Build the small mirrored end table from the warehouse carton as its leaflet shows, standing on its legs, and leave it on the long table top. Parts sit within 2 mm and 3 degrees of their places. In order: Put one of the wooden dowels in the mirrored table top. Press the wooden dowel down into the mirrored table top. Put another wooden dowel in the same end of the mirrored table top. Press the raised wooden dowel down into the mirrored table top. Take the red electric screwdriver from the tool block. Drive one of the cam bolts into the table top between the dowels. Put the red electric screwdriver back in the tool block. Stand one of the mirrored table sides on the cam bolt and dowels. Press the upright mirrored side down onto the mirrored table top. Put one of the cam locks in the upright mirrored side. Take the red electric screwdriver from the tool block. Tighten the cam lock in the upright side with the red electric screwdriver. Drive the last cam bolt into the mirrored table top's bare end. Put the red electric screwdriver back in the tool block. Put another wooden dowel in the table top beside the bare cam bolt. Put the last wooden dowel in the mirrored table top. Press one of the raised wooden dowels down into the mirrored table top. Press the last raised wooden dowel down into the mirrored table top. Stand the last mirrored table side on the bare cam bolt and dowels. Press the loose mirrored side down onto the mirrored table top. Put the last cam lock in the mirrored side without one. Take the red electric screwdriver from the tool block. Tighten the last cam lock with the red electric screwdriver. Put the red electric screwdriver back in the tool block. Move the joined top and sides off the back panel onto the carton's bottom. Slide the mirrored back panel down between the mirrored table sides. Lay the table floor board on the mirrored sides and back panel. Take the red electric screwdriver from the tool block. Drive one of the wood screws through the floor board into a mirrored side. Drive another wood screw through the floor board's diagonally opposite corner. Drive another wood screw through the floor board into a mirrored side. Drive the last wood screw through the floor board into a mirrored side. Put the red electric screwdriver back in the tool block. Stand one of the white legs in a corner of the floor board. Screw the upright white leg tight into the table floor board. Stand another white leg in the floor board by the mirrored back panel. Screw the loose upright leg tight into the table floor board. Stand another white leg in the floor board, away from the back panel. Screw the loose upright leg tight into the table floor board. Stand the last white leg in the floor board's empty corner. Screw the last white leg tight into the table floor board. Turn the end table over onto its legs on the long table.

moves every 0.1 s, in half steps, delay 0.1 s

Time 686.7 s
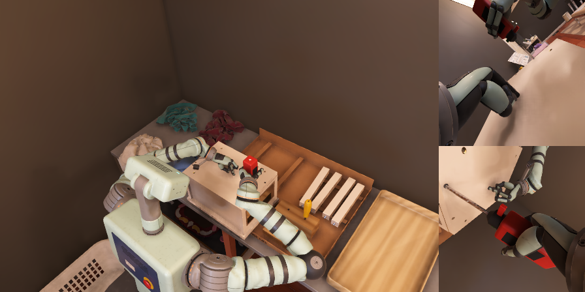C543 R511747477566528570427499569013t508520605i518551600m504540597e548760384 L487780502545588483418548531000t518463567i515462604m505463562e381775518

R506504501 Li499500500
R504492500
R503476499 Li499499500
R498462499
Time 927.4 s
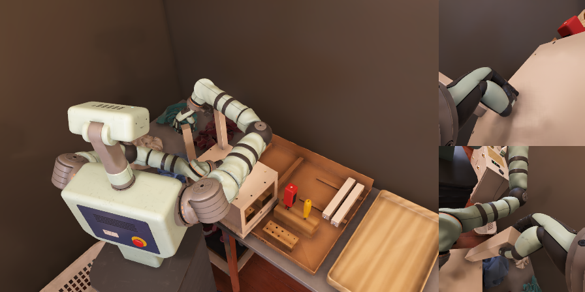C543 R443723512500600500401500489030t513518604i518558605m503561605e513691463 L484781506533591527430542443000t518463568i514457605m505463562e383733495

Rt507548471 Li499496500
Rt505544476i501468485m500481493 Li499496500
Rt504538482i500472488m500483494 Li499496500
R502498501t504537483i500473489m500484495
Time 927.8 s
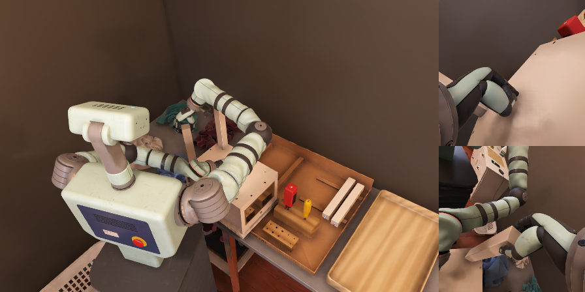C543 R443723512500600500401500489028t513519604i517558605m503561605e513691463 L484781506533591527430542443000t518463568i514457605m505463562e383733495

hold
R502498501500502500500
R502498501500518500500
R504498502500542500500t501538482m502486495
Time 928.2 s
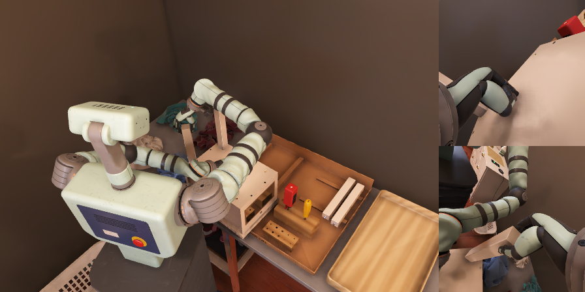C543 R443723512500600500400500492028t515518605i514558605m502559605e513691463 L484781506533591527430542443000t518463568i514457605m505463562e383733495

R504498502500556500500
R502498501500560500500t501542479i503470487m502485494
R502498501499560502500t502545474i503467484m502483493
R502498501499558502500t503549469i502464481m501481492 Li499495500
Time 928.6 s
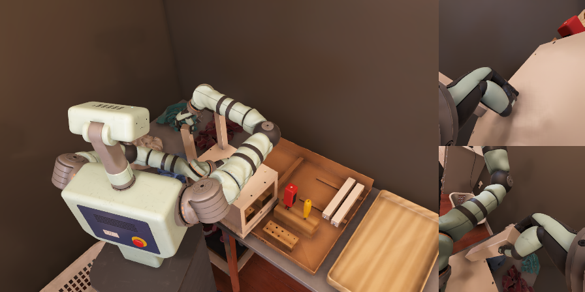C543 R443723512500600500406500533028t514518604i515558605m503559605e519688459 L484780506533591527430542443000t518463568i514457605m505463562e383733495

R502498501500558500500m501480492e512454484 Li499495500
R502498501500560500500t505544476i500470485m500482493 Li499495500
R504498502500560500500t506541480i499474488m501484494 Li499496500
R505498503500558500500t509544477i499472487m500481493
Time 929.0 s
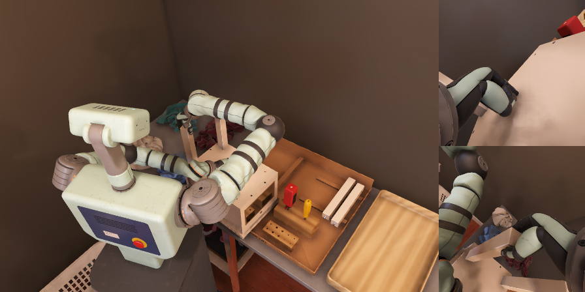C543 R443723511500600500429500571028t508518604i518557605m503561606e522679456 L484781506533591527430542443000t518463568i514456606m505463562e382734496

R505498503499558502500t511548472i498469484m501479491 Li499497500
R504498502500560500500t513549469i497468483m500476490 Li499496500
R505498503498562499500t516549469 Li499496500
R507498504498562499500t520548469 Li499497500
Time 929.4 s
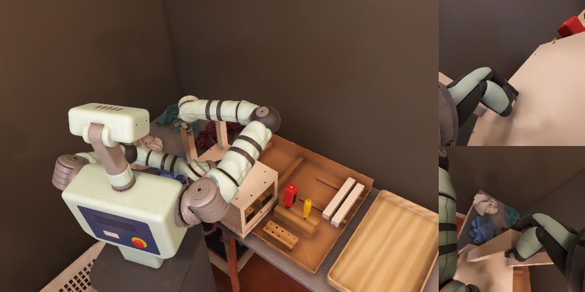C543 R443723512499600501466499594026t500520602i519554605m508562606e519670456 L484781506533591527430542443000t518463568i514457605m505463562e383734496

R508498502499550497500t523548470m496474489 Li499497500
R508496502497534496500 Li499497500
R506498501500498500500t527547469m496473488 L504500500500500500500i499497500
Li499498500
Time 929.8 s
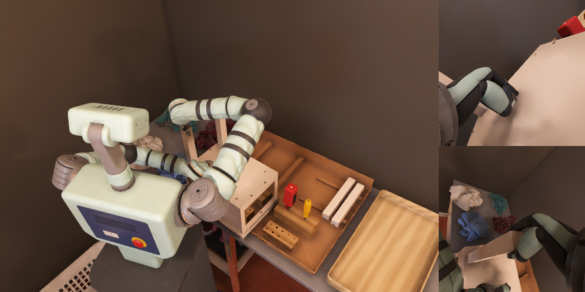C543 R442723512498600502493498600025t496521601i519553604m506563606e512664458 L484781506533591526430543443000t518463568i514456606m505463562e383734496

Rt528549467 Li499497500
Li499496500
Li499496500
Li499496500
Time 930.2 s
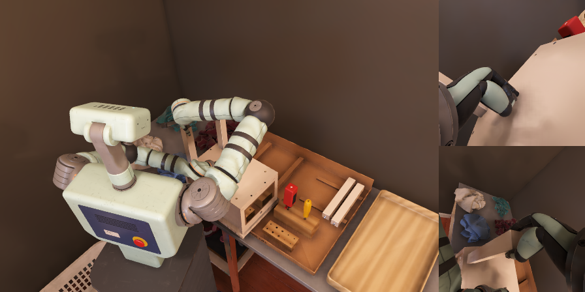C543 R443723512498600502487498599026t499520602i519553605m508562606e514665458 L484780506534590526430543443000t518463568i514458605m505463562e382734496

Li499496500
Li499496500
Li499496500
Li499496500
R501498498500500500500i498470482 Li499496500
Li499496500
Li499495500
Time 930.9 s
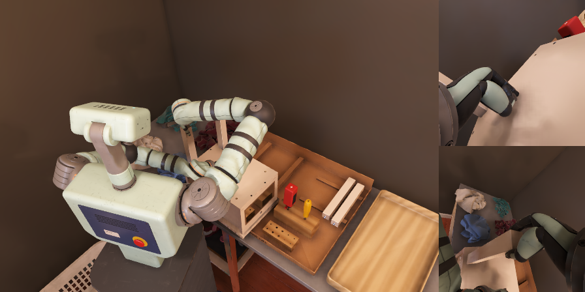C543 R442723512497600503486497599026t499520602i519554605m507562606e514665458 L485780506533590527430543443000t518463568i514458605m505463562e382734496

Li499495500
Li499495500
R501498498500500500500 Li499495500
Li499495500
Li499495500
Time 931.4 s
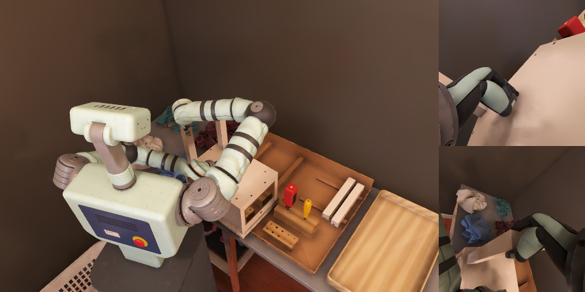C543 R442723512497600503484497599026t500520602i518554605m507562606e515666458 L485780506533590527430543443000t518463568i514458605m505463562e382734496

Li499495500
Rt519535486i498480491m497482493 Li499495500
Rt504506499i500496499m499497499 Li499495500
Rt500499500i501500500m500501500 Li499495500
Rt501499500i502501500m501502500 Li499495500
Rt502499500i501502500m501502500 Li499495500
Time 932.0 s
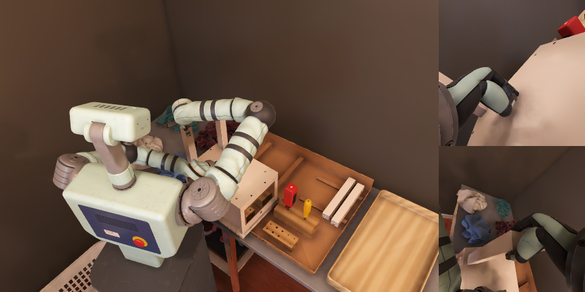C543 R442723512497600503484497599029t498517602i518555605m507563606e515666458 L484780506533590526430543443000t518463568i514458605m505463562e382734496

Rt502499500i500502500m501502500 Li499495500
Rt506492501i500508500m499507500 Li499495500
Rt511488501i499516500m498513499 Li499495500
Rt511487502i499518500m497515499 Li499495500
